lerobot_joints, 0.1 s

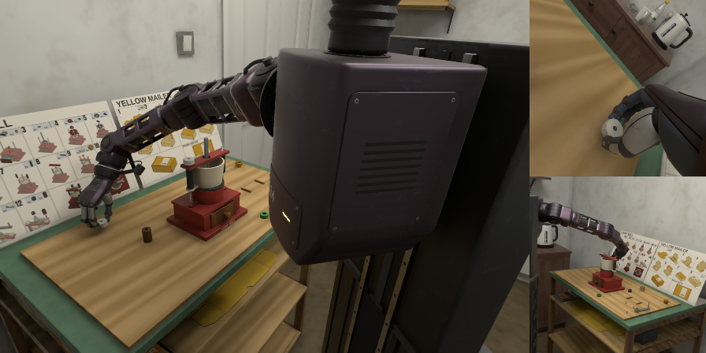R joints 57 66 -90 48 146 -56 -98, 451 -459 39, 1 0 -100, 62 79 0, 19, tips 13 22 104, 20 54 106, 5 54 105, -8 33 51, -17 33 46. Torso joints 719. Base. Camera 234 314 523, -25 -87 -43, -97 25 5
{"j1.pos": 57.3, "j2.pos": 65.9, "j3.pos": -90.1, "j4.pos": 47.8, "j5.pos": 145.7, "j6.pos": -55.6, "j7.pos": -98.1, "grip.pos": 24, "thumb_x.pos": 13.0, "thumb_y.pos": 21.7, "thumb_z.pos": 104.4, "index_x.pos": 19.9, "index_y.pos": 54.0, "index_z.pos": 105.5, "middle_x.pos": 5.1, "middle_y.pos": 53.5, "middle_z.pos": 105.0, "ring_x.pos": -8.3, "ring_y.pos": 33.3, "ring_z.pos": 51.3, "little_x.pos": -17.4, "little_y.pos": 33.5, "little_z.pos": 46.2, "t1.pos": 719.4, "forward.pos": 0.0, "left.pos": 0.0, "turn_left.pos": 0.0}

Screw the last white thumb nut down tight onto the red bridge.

{"j1.pos": 61.4, "j2.pos": 70.0, "j3.pos": -90.2, "j4.pos": 54.2, "j5.pos": 141.6, "j6.pos": -56.1, "j7.pos": -92.7, "grip.pos": 6, "thumb_x.pos": 13.7, "thumb_y.pos": 33.6, "thumb_z.pos": 101.6, "index_x.pos": 19.0, "index_y.pos": 47.9, "index_z.pos": 103.9, "middle_x.pos": 5.0, "middle_y.pos": 48.2, "middle_z.pos": 103.0, "ring_x.pos": -8.3, "ring_y.pos": 33.3, "ring_z.pos": 49.6, "little_x.pos": -17.5, "little_y.pos": 33.5, "little_z.pos": 44.4, "t1.pos": 719.4, "forward.pos": -0.2, "left.pos": -0.1, "turn_left.pos": 0.0}
